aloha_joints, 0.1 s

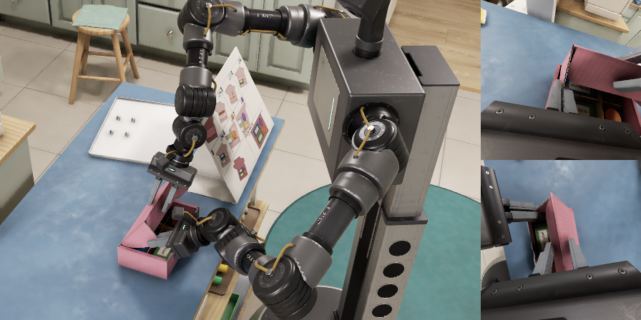R joints 105 -8 -122 94 -43 -12 -59, 563 97 158, 37 29 -89, 89 -38 25, 29. L joints 61 49 -102 120 11 -52 -104, 575 181 107, 78 -32 -53, -37 -93 2, 2. Torso joints 793. Base. Camera 577 1414 1365, -12 -77 -62, -99 10 7
[1.069, 0.850, -1.779, 2.087, 0.193, -0.900, -1.809, 0.02, 1.839, -0.132, -2.124, 1.633, -0.751, -0.216, -1.028, 0.27, 0.793, 0.000, 0.000, 0.000]

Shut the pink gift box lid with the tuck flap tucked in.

[1.065, 0.846, -1.779, 2.086, 0.205, -0.913, -1.825, 0.00, 1.834, -0.127, -2.127, 1.633, -0.743, -0.220, -1.036, 0.26, 0.793, 0.000, 0.000, 0.000]
